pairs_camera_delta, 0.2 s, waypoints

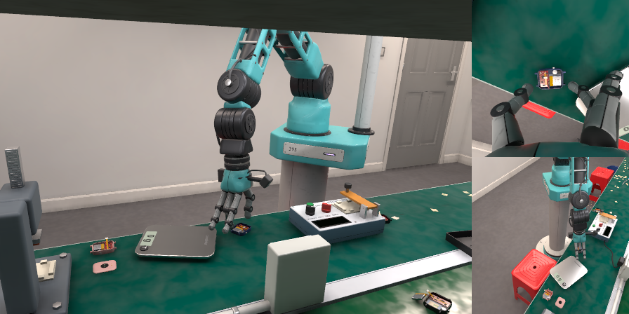R 9 146 828, 5 98 21, -58 20 -79, 52, tips 0 -34 122, 19 82 112, 0 33 123, -19 82 113. Camera 416, 3 -95 -30

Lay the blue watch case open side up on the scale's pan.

position x=+1 y=+1 z=+0 grip=+1 thumb thumb_x=+0 thumb_y=+0 thumb_z=+0 index index_x=+0 index_y=+4 index_z=-4 middle middle_x=+0 middle_y=+0 middle_z=+0 ring ring_x=+0 ring_y=+4 ring_z=-4
